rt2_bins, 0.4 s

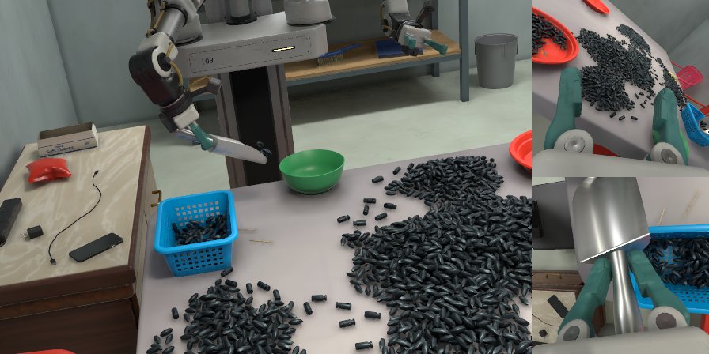R 581 -143 197, -17 38 -91, 98 19 -10, 16. L 289 424 232, 99 10 -8, 12 -93 36, 72. Camera 1940 -100 717, -91 5 -42, 11 99 -13

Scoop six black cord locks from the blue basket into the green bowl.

0 141 74 138 103 120 83 255 128 128 128 128 128 128 0
